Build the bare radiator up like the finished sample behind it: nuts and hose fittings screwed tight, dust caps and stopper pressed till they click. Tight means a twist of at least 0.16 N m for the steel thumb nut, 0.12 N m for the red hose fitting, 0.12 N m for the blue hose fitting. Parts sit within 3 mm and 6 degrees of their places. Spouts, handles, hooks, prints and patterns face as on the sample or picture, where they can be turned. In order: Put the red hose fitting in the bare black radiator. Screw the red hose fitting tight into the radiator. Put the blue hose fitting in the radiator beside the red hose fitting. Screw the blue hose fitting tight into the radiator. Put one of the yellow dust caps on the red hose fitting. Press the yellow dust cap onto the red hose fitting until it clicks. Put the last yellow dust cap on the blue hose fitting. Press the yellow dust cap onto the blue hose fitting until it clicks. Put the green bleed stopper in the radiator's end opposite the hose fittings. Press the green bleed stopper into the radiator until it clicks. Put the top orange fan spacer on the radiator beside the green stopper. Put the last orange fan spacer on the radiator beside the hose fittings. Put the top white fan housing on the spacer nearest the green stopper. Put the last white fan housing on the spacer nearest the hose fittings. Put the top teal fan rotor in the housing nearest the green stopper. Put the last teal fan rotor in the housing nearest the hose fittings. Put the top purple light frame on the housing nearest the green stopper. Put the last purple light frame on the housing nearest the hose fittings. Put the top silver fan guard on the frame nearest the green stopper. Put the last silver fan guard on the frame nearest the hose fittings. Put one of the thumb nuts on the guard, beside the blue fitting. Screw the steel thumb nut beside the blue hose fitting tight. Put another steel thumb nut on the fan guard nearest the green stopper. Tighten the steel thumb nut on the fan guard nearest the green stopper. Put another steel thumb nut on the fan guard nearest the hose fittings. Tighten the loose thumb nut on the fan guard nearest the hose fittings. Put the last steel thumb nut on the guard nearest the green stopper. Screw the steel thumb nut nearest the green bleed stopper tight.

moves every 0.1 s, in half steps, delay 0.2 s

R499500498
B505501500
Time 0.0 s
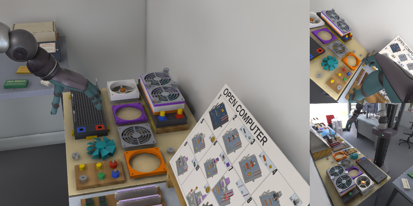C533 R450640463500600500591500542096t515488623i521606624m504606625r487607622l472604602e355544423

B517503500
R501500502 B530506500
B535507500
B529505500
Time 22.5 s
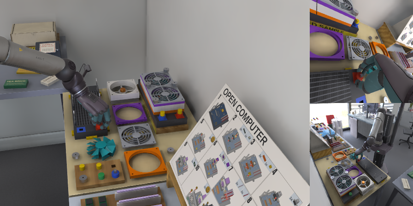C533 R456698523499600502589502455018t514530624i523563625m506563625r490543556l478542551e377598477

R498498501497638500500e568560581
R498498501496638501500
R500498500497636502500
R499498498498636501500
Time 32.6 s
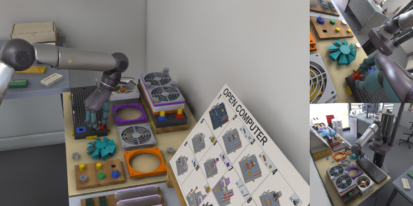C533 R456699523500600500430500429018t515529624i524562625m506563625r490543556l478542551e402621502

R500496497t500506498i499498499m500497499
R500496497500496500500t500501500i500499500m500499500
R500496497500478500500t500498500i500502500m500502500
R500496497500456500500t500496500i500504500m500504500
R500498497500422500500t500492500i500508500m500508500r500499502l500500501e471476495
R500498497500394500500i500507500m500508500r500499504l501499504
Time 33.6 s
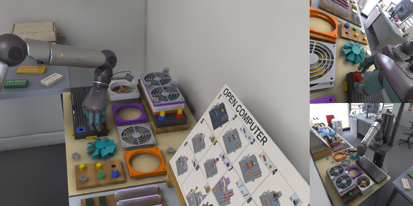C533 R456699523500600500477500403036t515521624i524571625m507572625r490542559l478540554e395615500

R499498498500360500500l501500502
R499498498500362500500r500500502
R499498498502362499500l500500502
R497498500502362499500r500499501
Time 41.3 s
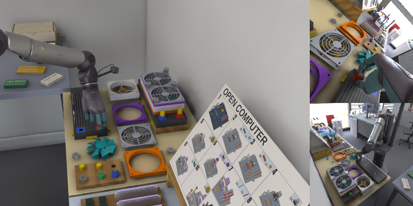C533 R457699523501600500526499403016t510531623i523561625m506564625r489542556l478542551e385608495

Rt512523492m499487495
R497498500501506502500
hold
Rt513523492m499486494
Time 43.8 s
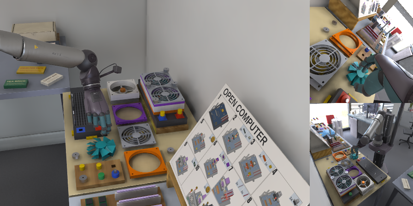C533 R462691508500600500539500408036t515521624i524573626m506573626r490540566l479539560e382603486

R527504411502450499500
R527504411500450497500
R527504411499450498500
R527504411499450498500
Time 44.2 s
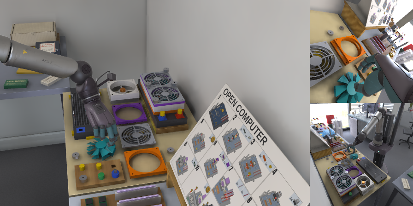C533 R467692492500600500566501425036t515521624i524573626m506573626r490540566l479539560e377599476

R527504411500452500500
R526502413500452500500
R524502417500454500500
R522502424502458499500
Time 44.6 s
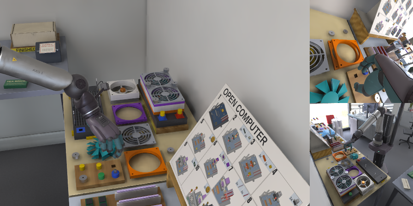C533 R471693477499600500584500446036t515521624i524573626m506573626r490540566l479539560e374596469

R519502440500466497500
R512502457500476497500
R506500475
hold
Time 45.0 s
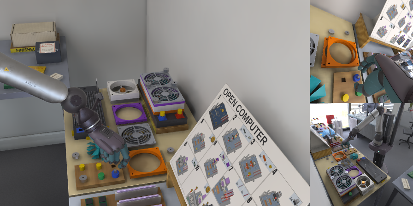C533 R475694466500600501594500467036t515521624i524573626m506573626r490540566l479539560e373596464

hold
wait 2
R500506500t500501500i500499500m500499500
R500516500
R500532500498500501500
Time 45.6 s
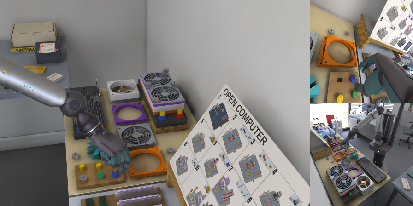C533 R476694464500600500596500471036t515521624i524573626m506573626r490540566l479539560e373596463

R500542500
R499542498
R499534498
R497520500
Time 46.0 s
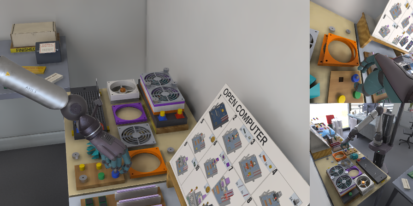C533 R476698464500600500596500470034t515522624i524572626m506572625r490540566l479539560e376596464

hold
R499502498
hold
hold
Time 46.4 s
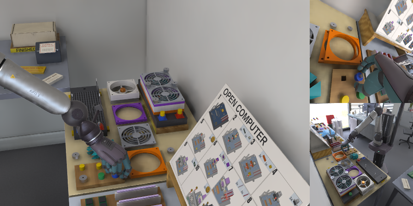C533 R476702464500600500596500471034t515522624i524572626m506572625r490540566l479539560e379597466

hold
Rt500505500i500493500m500494500
Rt500511500i500487500m500488500
Rt500511500i500487500m500487500
Rt500510500i500493499m500494499
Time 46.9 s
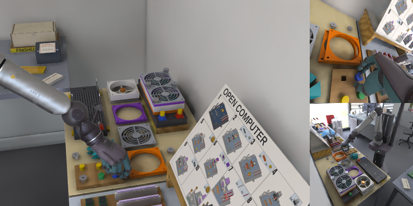C533 R476703464500600500596500471029t515525624i524568626m506569626r490540566l479539560e379597466

Rt501502499i499498499m500499499
Rt501507497i499497498m500498497r500500498l500500499
Rt502511496i498495498m499495497r500500497l500500497
Rt501512496
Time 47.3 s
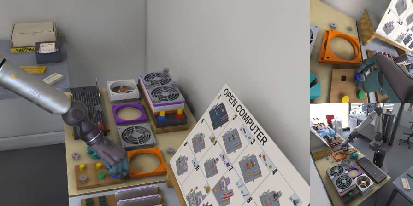C533 R476702464500600500596500471019t515528625i524562626m507563626r490540566l479539560e379597466

Rt501512497i499494498m500494498r500500497l501500497
R499488498t501509498m500495499r500500497l501501498
R499474498t501507498i500495499m500496499l501501498
R497458500500496500500r500500497l500500498
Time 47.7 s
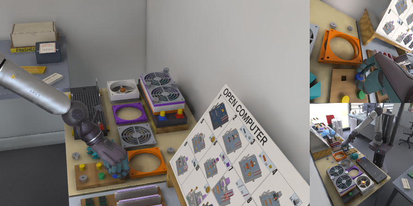C533 R476703464500600500596500471018t515529624i524562625m506563625r490540562l479540556e379597466

R494448505500490500500t501508498i499496499l500500498
R481452525500478500500r500501497l500500498
R464462548500468500500
R448474573500460500500l500501498
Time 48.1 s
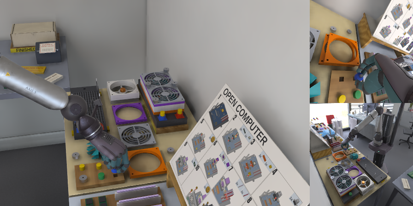C533 R476697464500600499596500472018t515529624i524561626m506562625r490540560l479540554e376596464

R438484589502456499500
R432490599502456499500r500501499
R429492604501454502500
R427494605501454502500
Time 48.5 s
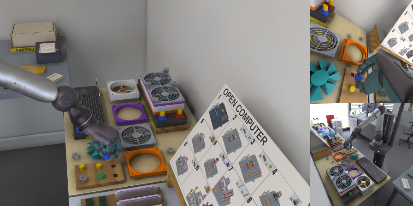C533 R469692474500600499600500492018t515529624i524562626m506562625r490541558l478541552e367595461

R427494605501454502500r499501499
R428494602500454500500t501510498i499495499
R428494602500454500500m500495498r500501499
R429496601500454500500t501511497i499494498
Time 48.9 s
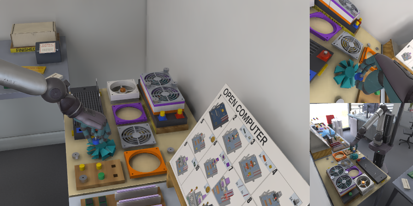C533 R456691493500600500598500521018t515529624i524562626m506562625r490542557l478541551e360594459

R432500599501454502500
R441508587501458502500
R451516571503462500500
R466522547502470499500
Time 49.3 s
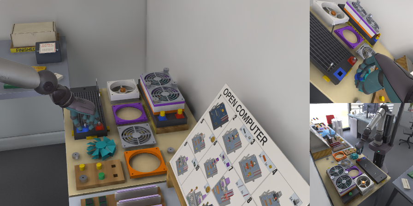C533 R445691510500600499589500546018t515529624i524561625m506562625r490543556l478541551e356594457

R480522526502478499500
R490516510
R497508502
hold
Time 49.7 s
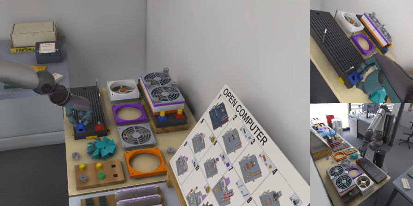C533 R439694518501600499580500560018t515529624i524561625m506562625r490543556l478541551e357594458

hold
hold
R499506498
R499512498
R499518498
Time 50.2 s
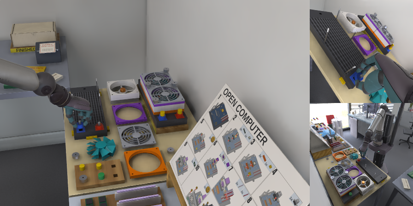C533 R439695518501600500579500561018t515529624i524561625m506562625r490543556l478541551e358594458

R500518500
hold
hold
hold
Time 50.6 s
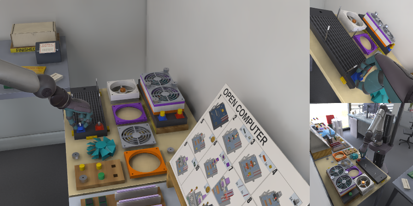C533 R439698518500600500579500561018t515529624i524561625m506562625r490543556l478541551e360594459

R498502497500514500500
R498502497500528500500
R499502498500540500500
R499500498500544500500
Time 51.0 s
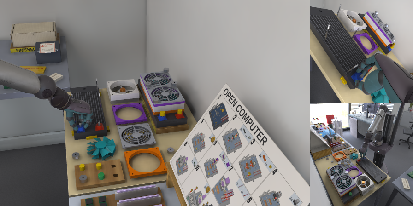C533 R439698518501600500580500560018t515529624i524561625m506562625r490543556l478541551e360594459

R499500498500546500500
R499500498501556502500
R499500498501570502500
R500500497500584500500
